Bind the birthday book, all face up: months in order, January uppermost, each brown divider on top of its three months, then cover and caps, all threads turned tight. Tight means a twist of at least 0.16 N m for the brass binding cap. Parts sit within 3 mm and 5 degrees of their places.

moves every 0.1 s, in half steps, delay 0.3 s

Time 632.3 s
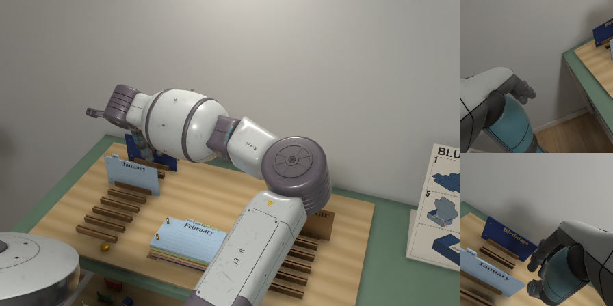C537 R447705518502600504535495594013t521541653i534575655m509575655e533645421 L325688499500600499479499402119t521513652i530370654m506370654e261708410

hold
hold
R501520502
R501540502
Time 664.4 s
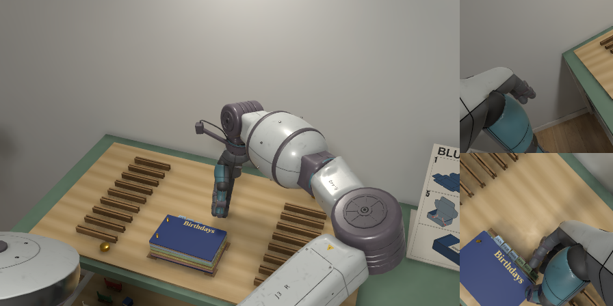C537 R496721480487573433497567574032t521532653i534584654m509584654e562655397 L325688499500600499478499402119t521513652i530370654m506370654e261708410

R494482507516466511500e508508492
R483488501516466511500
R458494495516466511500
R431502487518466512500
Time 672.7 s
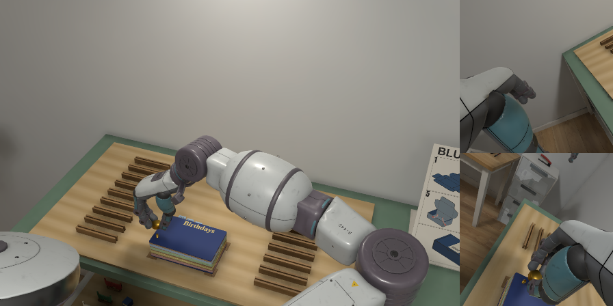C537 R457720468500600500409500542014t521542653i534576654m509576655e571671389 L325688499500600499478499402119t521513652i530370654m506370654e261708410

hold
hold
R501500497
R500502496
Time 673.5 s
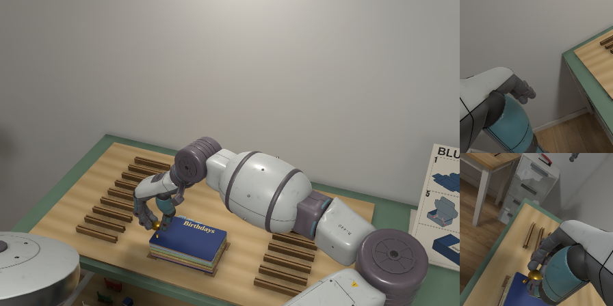C537 R457721467500600500409500542014t521542653i534576654m509576654e571672389 L325688499500600499478499402119t521513652i530370654m506370654e261708410

R499508494
R501510497
R500512500
R501512502
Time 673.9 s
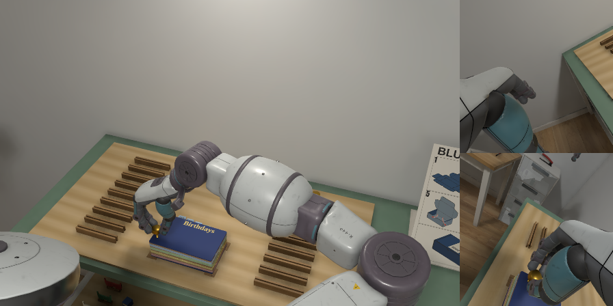C537 R457723465500600500409500542014t521542653i534576654m509576654e572673388 L325688499500600499478499402119t521513652i530370654m506370654e261708410

R500512500
R500500500t503519494i498491498m499491497
Rt503522493i498490497m499490497
hold
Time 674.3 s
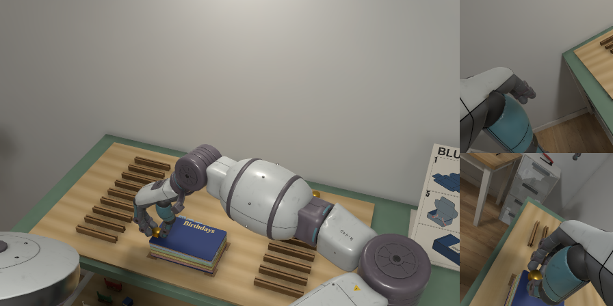C537 R457725465500600500409500542014t521541653i534576654m509576654e572674388 L325688499500600499478499402119t521513652i530370654m506370654e261708410

hold
Rt503521493
hold
Rt503522493i497489496m500489495
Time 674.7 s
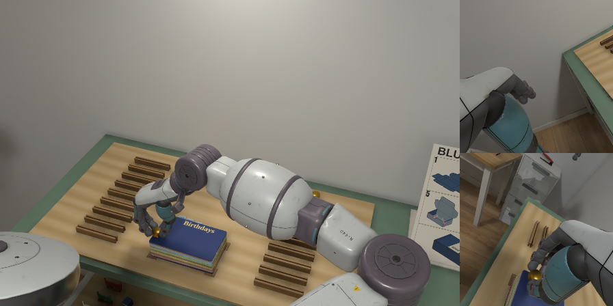C537 R457724465500600500409500542013t521542653i534576654m509576654e572674388 L325688499500600499478499402119t521513652i530370654m506370654e261708410

Rt503523492i497488496
R503500501
R503498501m499489495
hold
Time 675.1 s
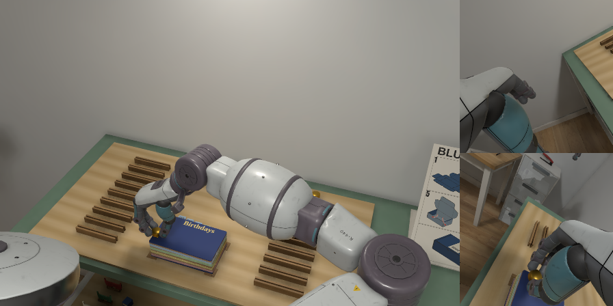C537 R457724465500600500409500542013t521542653i534576654m509576654e572674388 L325688499500600499478499402119t521513652i530370654m506370654e261708410

R500500500
R500502500t503520494i498490497m500491496
R500506500t503516495i499492497m500493497
R500510500
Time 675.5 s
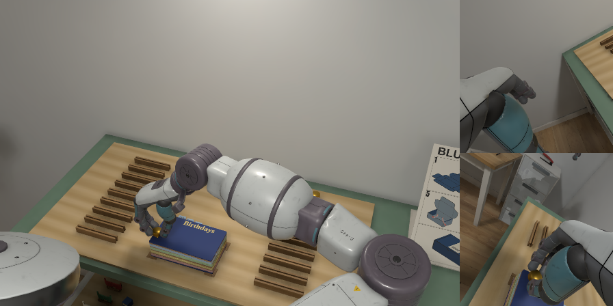C537 R458724465500600500409500542013t521542653i534576654m508575654e573674388 L325688499500600499478499402119t521513652i530370654m506370654e261708410

R500514500t502518495i498491497m500492497
R500500500t503522493i498490497m500491496
Rt503523492i498490497m500491496
hold
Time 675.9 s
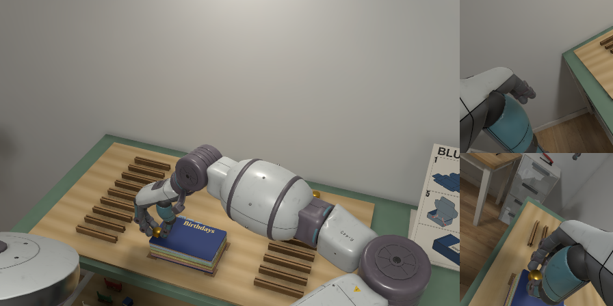C537 R458725465500600500409500542014t522541653i534575654m509575654e573674388 L325688499500600499478500402119t521513652i530370654m506370654e261708410

Ri498489496m499490496
hold
hold
Rt502519494i498489497
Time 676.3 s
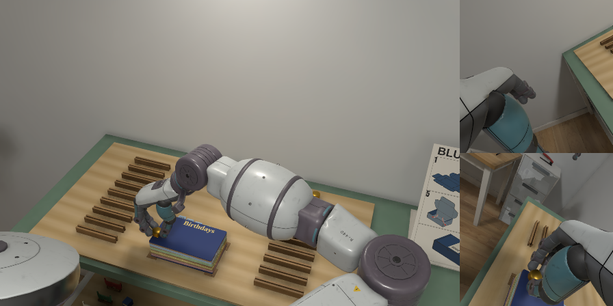C537 R458725465500600500409500542013t522542653i534576654m509576654e573674388 L325688499500600499478499402119t521513652i530370654m506370654e261708410

Rt502515495i498491497m500492497
R500498500
hold
R501498497
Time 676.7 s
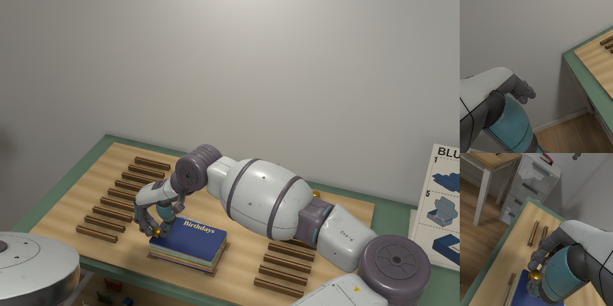C537 R458725465500600500409500542013t522542653i534576654m508575654e573674388 L325688499500600499478499402119t521513652i530370654m506370654e261708410

R501500497
R500502500
R500506500
R500510500
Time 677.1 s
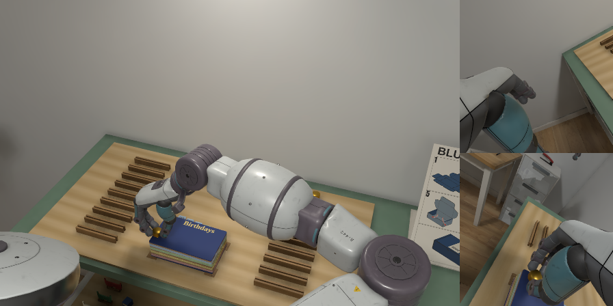C537 R458724465500600500409500542014t522541653i534576654m508575654e573674388 L325688499500600499478499402119t521513652i530370654m506370654e261708410

R500514500t502519494i498491497
R500500500t502523493i498489497m500491497
Rt502524492m500491497
Rm500490496
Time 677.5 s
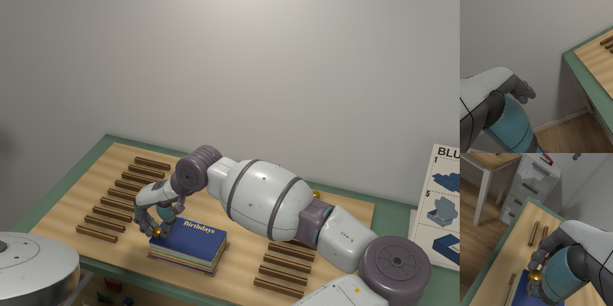C537 R458725465500600500409500542014t522541653i534575654m508575653e573674388 L325688499500600499478500402119t521513652i530370654m506370654e261708410

Ri497488496m500489495
hold
hold
hold
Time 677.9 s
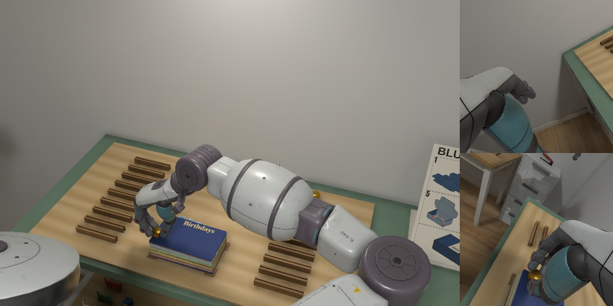C537 R458724465500600500409500542013t521542653i534576654m508576654e573675388 L325688499500600499478499402119t521513652i530370654m506370654e261708410

R501502502
R500504504
hold
R497504503
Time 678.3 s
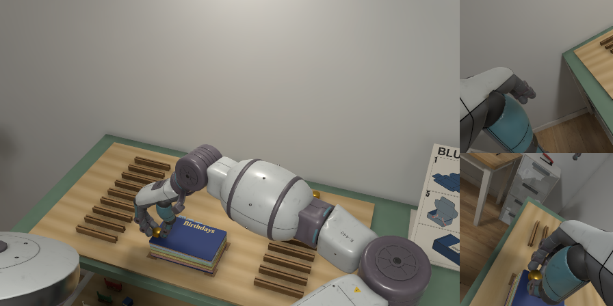C537 R458724465500600500409500542013t521542653i534576654m509575654e573675388 L325688499500600499478499402119t521513652i530370654m506370654e261708410

R498504501
R499502498
R500500496
R500500496
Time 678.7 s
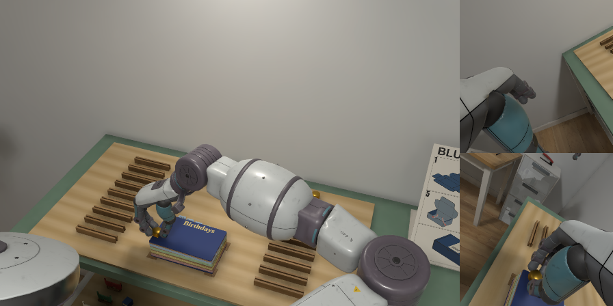C537 R457725465500600500409500542013t521542653i534576654m509575654e573675388 L325688499500600499478499402119t521513652i530370654m506370654e261708410

R503504497
R504506498
R503506501
R503504501
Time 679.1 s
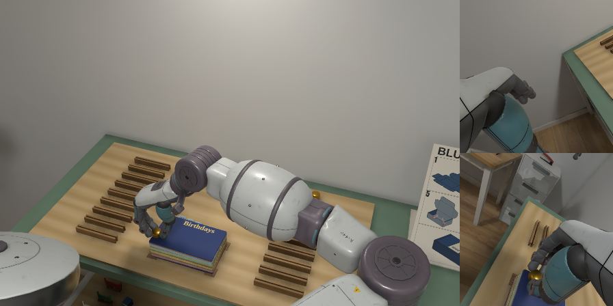C537 R457725465500600500409500542013t521542653i534576654m509576654e573675388 L325688499500600499478499402119t521513652i530370654m506370654e261708410

R503504501
R502504504
R501504502
hold
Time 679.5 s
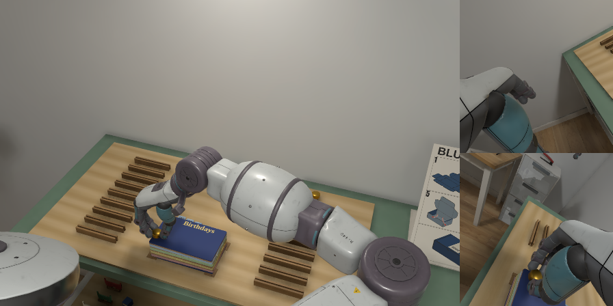C537 R457726465500600500409500542013t521542653i534576654m509576654e573675388 L325688499500600499478500402119t521513652i530370654m506370654e261708410

R502504499
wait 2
R500504500499530498500
R500504500499560498500t504522492i498487495
R499504498500574500500
R499504498500574500500
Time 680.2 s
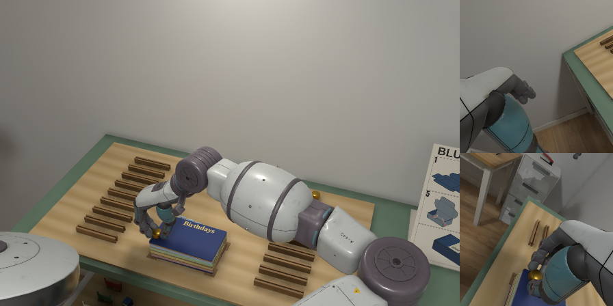C537 R457726465500600500410500544013t521542653i534576654m509576654e573676388 L325688499500600499478499402119t521514652i530370654m506370654e261708410

R500504500500574500500
R500504500502578499500
R500504500501582497500
R498504501501586497500
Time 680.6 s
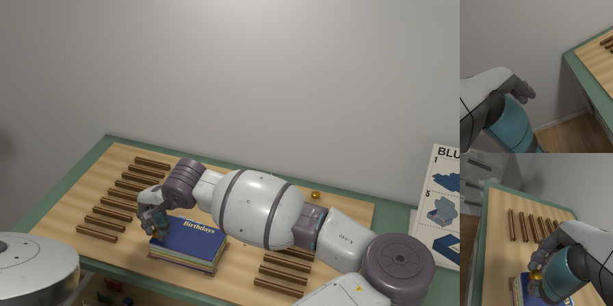C537 R457726465499600499444501583013t521542653i534575654m509576654e573671386 L325688499500600499478499402119t521513652i530370654m506370654e261708410

R498504501501594497500e439458575
R498502501499600498500
R496502502499604498500e410456593
R497502503500604496500
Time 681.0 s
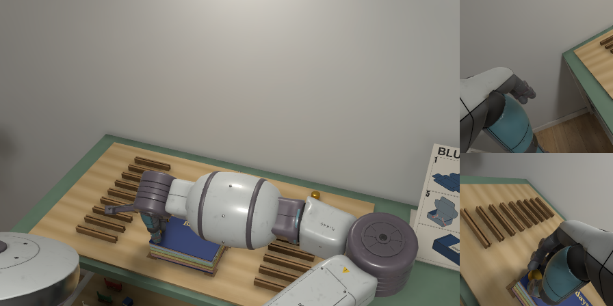C537 R457726465498600499500501600013t521542653i534575654m509575654e567666394 L325688499500600499479499402119t521513652i530370654m506370654e261708410

R497502503500604496500e397444579
R497500503498604496500e395422560
R499500503498604496500e396410542
R500500504498598496500t504518495i498492497m500492497e409428532
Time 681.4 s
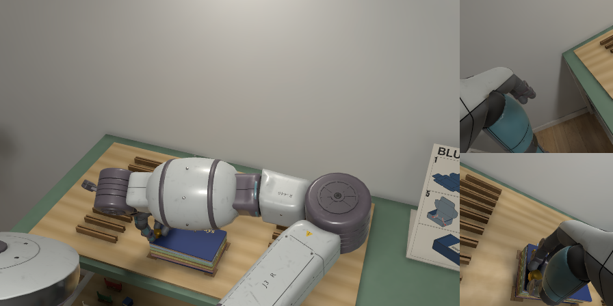C537 R456726465498600500568502573013t521541653i534575653m509575654e551658411 L325688499500600499479499402119t521514652i530370654m506370654e261708410

R500498504498576496500t501506498i499497499m500497499e435456522
R501500502499552498500t500499500i500501500m500500499e454464510
R501500502499538498500m500500499e463460501
R501498502499534498500t501500500i500501500m500501500e470468500
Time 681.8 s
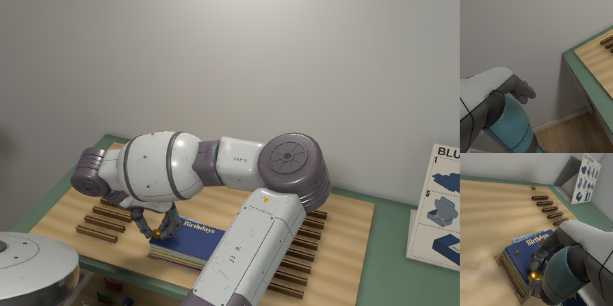C537 R456726465498600500599502511013t521541653i534575653m509576654e532643420 L325688499500600499478499402119t521513652i530370654m506370654e261708410

R499498503500532500500t501500500i500501500m500501500e460452494
R498500501500532500500t501498500i500503500m500503500e433412477
R499498503500522500500t501496500i500504500m500504500e439420477
R500496500499504498500i500504500m500504500
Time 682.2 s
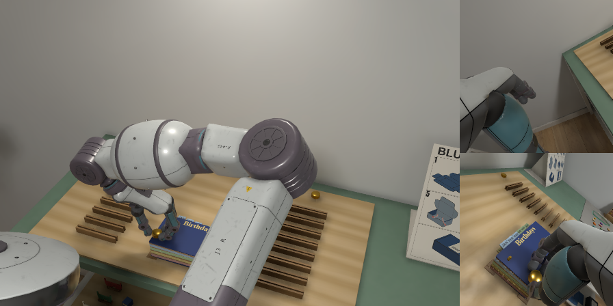C537 R456726465499600500598501483018t520539653i534577654m509577654e524636422 L325688499500600499479499402119t521513652i530370654m506370654e261708410

R502500499500462500500i500502500m500502500e519504494
R504502500500420500500m500499500e553522487
R504502498500398500500t500499500m500499501e585548484
R501500497500392500500i499500501m500500501e603568481
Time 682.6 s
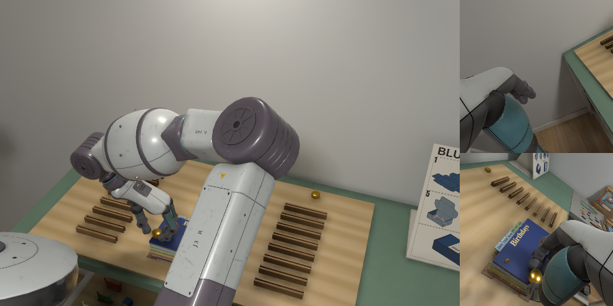C537 R456726466500600500597500474025t521535653i534581654m509581654e514623418 L324688499500600499479500402119t521514652i530370654m506370654e261708410

R501500497501392502500e614572467
R502500499501392502500m500501500e623586456
R502502499501392502500
R504502498501392502500
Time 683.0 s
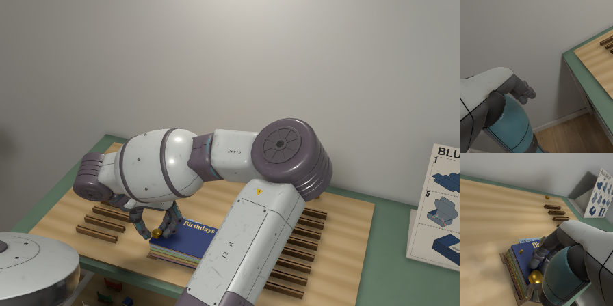C537 R456726466500600499589501545026t521534653i534581654m509581655e529631415 L325688499500600500478500402119t521513652i530370654m506370654e261708410

R502498499501396502500i500501500e603556417
R502500499502400504500e590554416
R502500499502406504500
R503500501502414504500e559548436
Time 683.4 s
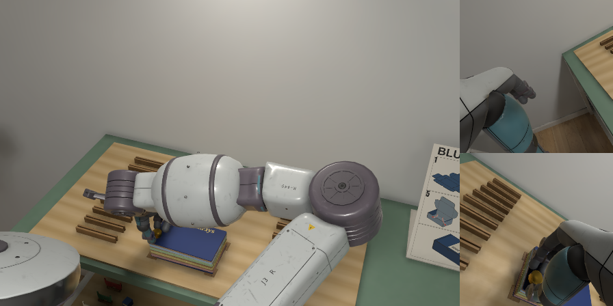C537 R456727465501600498532501595027t521534653i533581655m509582655e552646404 L325688499500600499478500402119t521513652i530370654m506370654e261708410

R503498501500418504500
R503498501500424504500e533532461
R501500502500428504500
R501500502499430503500e517546495
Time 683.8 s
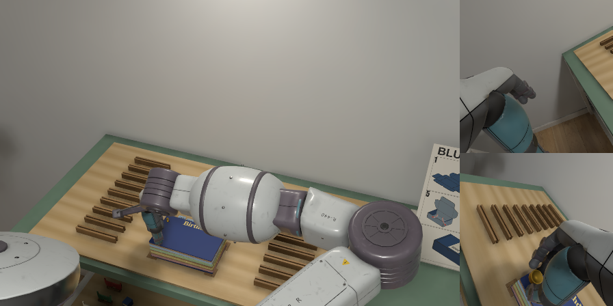C537 R457726465502600499467501595027t521534653i533582655m509582655e567656390 L325688499500600500478500402119t521513652i530370654m506370654e261708410

R501500502499430503500e511564510
R503500501499428503500
R503500501498426501500
R500500500498422501500
